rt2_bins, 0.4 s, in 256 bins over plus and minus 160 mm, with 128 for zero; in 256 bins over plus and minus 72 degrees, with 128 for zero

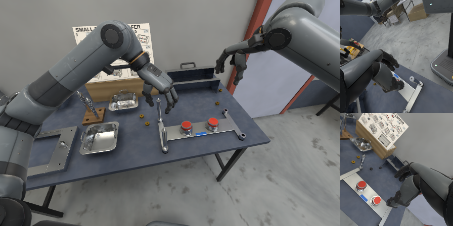R 585 -150 356, 1 1 -100, 87 50 1, 69, tips 17 4 124, 27 89 125, 6 89 125, -13 40 66. L 460 81 297, 1 1 -100, 19 98 1, 44, tips 17 -17 123, 26 -77 124, 6 -77 124, -13 -40 66. Base. Camera 126 7 603, 70 8 -71, 12 -99 0

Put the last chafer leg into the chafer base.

0 128 129 128 128 128 128 74 128 128 128 128 128 128 128 128 128 128 128 128 128 129 128 128 128 129 139 128 128 128 128 128 128 128 128 128 128 128 128 177 132 146
